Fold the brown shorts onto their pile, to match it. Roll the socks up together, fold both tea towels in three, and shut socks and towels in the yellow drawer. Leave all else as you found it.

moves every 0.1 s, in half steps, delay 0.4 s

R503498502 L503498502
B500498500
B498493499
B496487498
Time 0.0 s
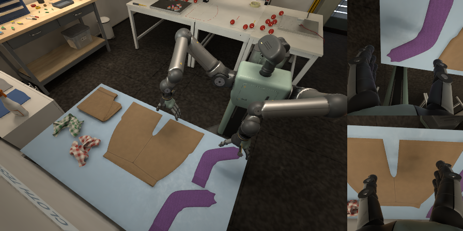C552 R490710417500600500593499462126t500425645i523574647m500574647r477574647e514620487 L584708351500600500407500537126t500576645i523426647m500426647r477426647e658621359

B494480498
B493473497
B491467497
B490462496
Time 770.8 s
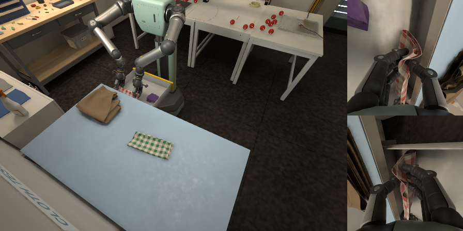C552 R374760528476587456542550576001t500490644i523502645m500508648r477502645e339655597 L417760504476587456459450424000t500507645i523498645m500489649r477500645e489650512

R506522513493498503500 L507522511492500505500
R509522517493500503500 L510522518
R511522521 L511522521496500502500
R513522522 L511520521499500502500
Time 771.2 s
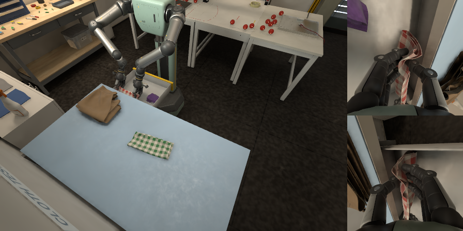C552 R374764529474585453540553574001t500490644i523502645m500508648r477502645e339657597 L418764505474584453459446426000t500507645i523499645m500489649r477500645e489652512

R511520521 L511520521e514528504
R509520520501500498500 L512522519503500499500e516530505
R510520518e508508495 L512522519
R510520518504500498500 L510520518504500498500
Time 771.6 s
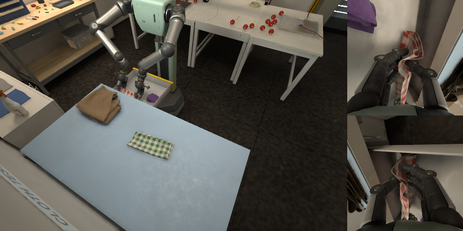C552 R376768532473583451540555573001t500490644i523502645m500508648r477502645e340661598 L419768508473583451460444427000t500507645i523499645m500489649r477500645e489656513

R509522517507500497500 L510522518508500495500
R509522517510500495500 L510522515510500495500
R507522516514500492500 L508522514511500493500
R507518511513500494500 L505516510511500493500
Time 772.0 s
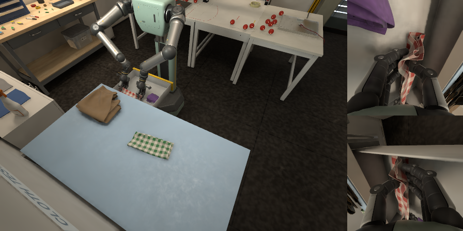C552 R379774536475585453540553574001t500490644i523502645m500508648r477502645e341663598 L422774513474585454459447426000t500507645i523499645m500489649r477500645e491661514

R505510508510500495500 L505510508510500495500
R502504504507500497500 L504504505507500497500
hold
hold
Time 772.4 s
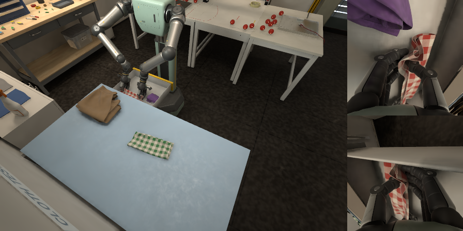C552 R380778539479590461543544579001t500490644i523502645m500508648r477502645e342665598 L423778515479590461457455422000t500507645i523499645m500489649r477500645e490664515

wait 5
R501498503510500495500t500506498i500502500m500493497r500501500 L506502506511500493500t500492495i500499499m500509496r500499499
R503498507519500488500t500495500i500513502m500505499r500512502 L508504510522500487500t500505498i500488501m500497498r500487501
R505498508522502487500t500482501i500521502m500515499r500524502 L508502510524500487500t500520500i500481501m500490499r500476502
R504498509521502489500t500478501i500526501m500521499r500521501 L507500509524500487500t500525500i500478501m500484499r500472501
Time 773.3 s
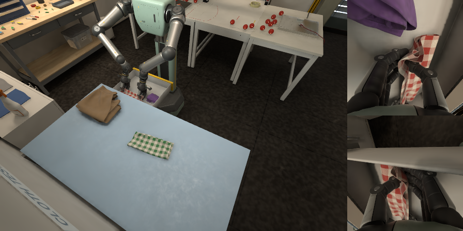C552 R380779539479591463543542580001t500490644i523502645m500508648r477502645e343665598 L423779515479590463456457421000t500507645i523499645m500489648r477500645e490664515

R505498508518500490500t500481501m500521499 L505498508520500491500t500523501i500480501m500482500r500479501
R504500509514500492500t500489500i500512500m500518499r500516500 L505500510514500492500t500513500i500482500m500480499r500484500
R507500509511500493500t500495500i500508500m500515499r500514500 L505500510511500493500i500485501m500482500r500488501
R507502509510500495500i500506500m500511500r500513500 L505502510510500495500i500487501m500485500r500490501
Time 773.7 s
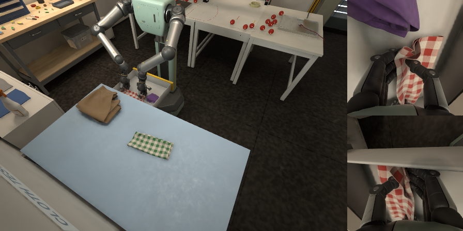C552 R381779541486596475546529584015t500482644i523515647m500515647r477515646e343664596 L425779517487596476454473416011t500516645i523486646m500487646r477486646e489662515

R505502510509500496500m500505500r500509500 L505502508508500495500r500492501
R505502510507500497500m500500501 L505502510507500497500m500495500
R507502509507500497500i500500501m500496501r500504500 L505504510505500496500m500499500r500497500
R505502510507500497500i500499500m500494501r500502500 L507504511504500498500i500497500m500506501
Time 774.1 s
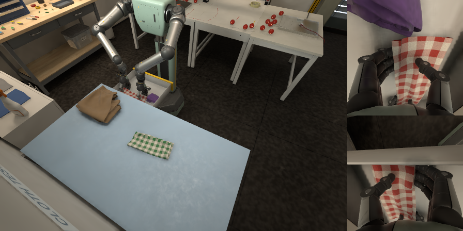C552 R382778542492599485548517586049t500468645i523530646m500535645r477531646e344663595 L426779519492599487452485413049t500533645i523469646m500466646r477469646e488662515

R507502509504500498500i500498500m500495501r500500501 L505502510504500498500i500498500m500508501r500499500
R505500508504500498500m500496501r500498501 L507502509504500498500i500499501m500508501r500500501
R507500509504500498500i500499500r500498501 L507502509503500499500r500501501
R505500508503500499500m500499500r500498501 L507500509503500499500i500501501m500504500r500503500
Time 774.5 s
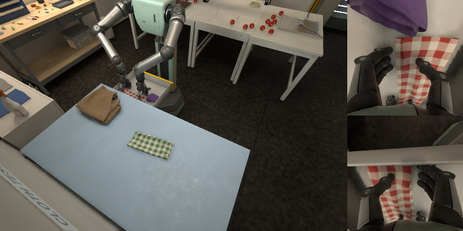C552 R383779544495599491548510587050t500467645i523533647m500535646r477536646e344664595 L426779520495600491452490413055t500533645i523465646m500460646r477465646e487662515

R503500507r500498500 Li500501500m500502500r500502500
Rr500498500 Li500501500m500501500r500502500
Rm500501500 Li500501500m500499500r500502500
Li500501500m500499500
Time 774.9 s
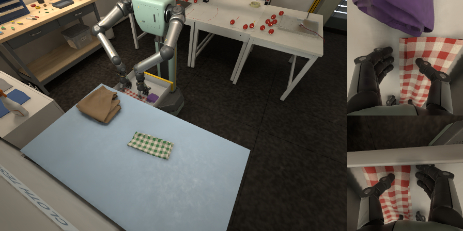C552 R384779546497600494548507587045t500467645i523531646m500530647r477534647e345664595 L427779522497600495452494412047t500533645i523466647m500469647r477466647e488662515

Rr500499500 Li500502500
R502496501 L499498502
R502482501m500501500 L500482500i500503500
R500462500 L502462501e501474491
R500440500 L502440501i500501500
R502426501 L501426503
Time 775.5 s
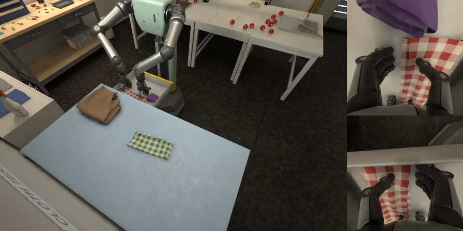C552 R384779546497600494548507587045t500467645i523531646m500530647r477532647e345664595 L428779523497600495452494412046t500533645i523467647m500469647r477469647e487662515

R499422497500498500500e486450496 L500422500
R497422493 L499422497498498499500
R494422487502496501500 L495422492
R492422481 L493420489500496500500
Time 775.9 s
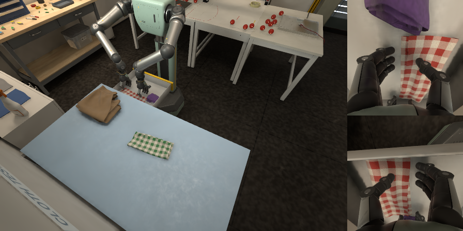C552 R384770546497600494548507587046t500467645i523531646m500531647r477531647e341658596 L428770523497600495452494412046t500533645i523469647m500469647r477469647e490655512

R492424479500498500500 L492422486
R490426478500496500500 L492426486500498500500
R485428479 L487430487498496499500
R478432478500496500500e500444496 L480432486e486456501
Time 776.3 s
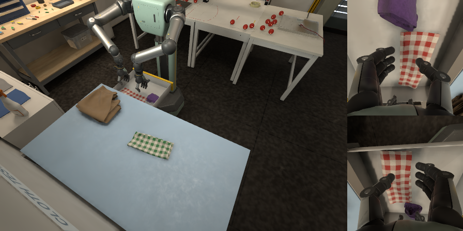C552 R383753544497600494546507589046t500467645i523531646m500531647r477531647e339647595 L427753521497600494453493412046t500533645i523469647m500469647r477469647e492645510

R470434477500496500500e498436499 L472434485500496500500e476440504
R462436477500496500500e498444503 L464436486500496500500e463436511
R454438479500496500500e499442506 L457438486500496500500e455434517
R452442478500496500500e501446505 L453442486500496500500e454448519
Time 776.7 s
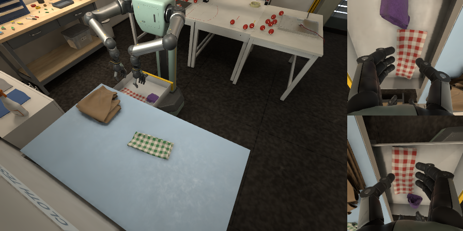C552 R379735538497600494544507590046t500467645i523531646m500531647r477531647e338636595 L424735517497600493456492411046t500533645i523469647m500469647r477469647e491636510

R459454482e502466504 L461454488
R472470488 L473468491500498500500
R485484493 L487484494
L497494501
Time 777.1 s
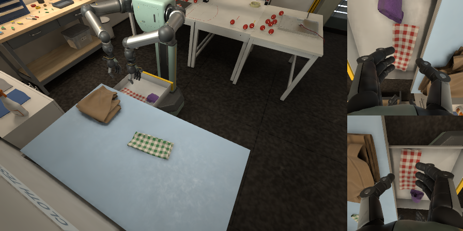C552 R369722533497600494541507591046t500467645i523531646m500531647r477531647e337623597 L414722514497600493459492409046t500533645i523469647m500469647r477469647e483622513

hold
R503498502500498500500
hold
hold
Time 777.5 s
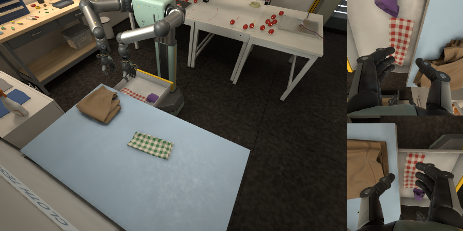C552 R365718531497600494540507591046t500467645i523531646m500531647r477531647e337621598 L410718512497600493459493409046t500533645i523469647m500469647r477469647e480620514

hold
B502503500
B505510500
B509517501
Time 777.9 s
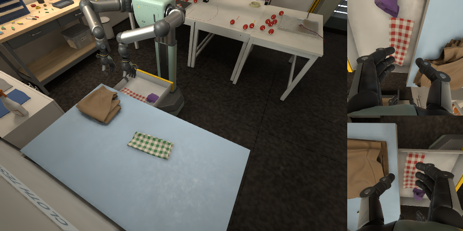C552 R365718531498600494540507592046t500467645i523531646m500531647r477531647e337621598 L410718512497600493459493409046t500533645i523469647m500469647r477469647e480620514

B513523502
B517529502
B520536502
B523541502
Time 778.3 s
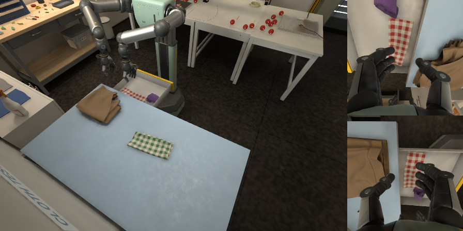C552 R368718526498600493540507592046t500467645i523531646m500531647r477531647e339621594 L413718508497600493460492409046t500533645i523469647m500469647r477469647e483620510

B526546502
B528550502
B530554503
B532557503
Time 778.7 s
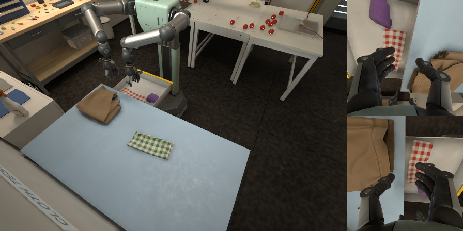C552 R379718509498600494539507592046t500467645i523531646m500531647r477531647e349621578 L424718491497600493460493409046t500533645i523469647m500469647r477469647e493620496

B533559503
B535561504
B535562504
B535562503
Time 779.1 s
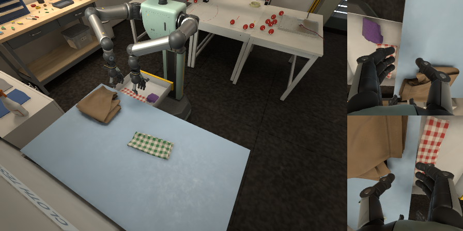C552 R395718485498600494538507592046t500467645i523531646m500531647r477531647e363621555 L440718468497600493461493408046t500533645i523469647m500469647r477469647e508620473

B534561503
B533560503
B532557503
B531554503
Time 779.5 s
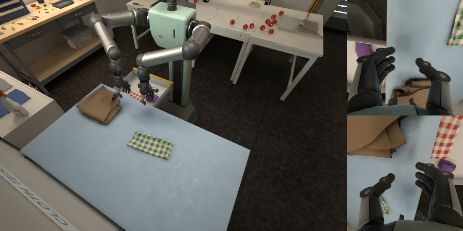C552 R411718462498600494537507593046t500467645i523531646m500531647r477531647e381621528 L456718444497600493462493408046t500533645i523469647m500469647r477469647e526620448

B529551503
B526547503
B523541502
B520536502
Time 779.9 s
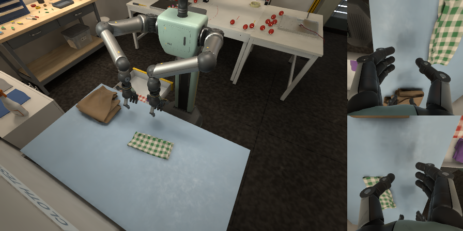C552 R428718437498600494536507593046t500467645i523531646m500531647r477531647e397621503 L474718420497600493463493408046t500533645i523469647m500469647r477469647e544620424

B517530502
B513524501
B509517501
B506510501
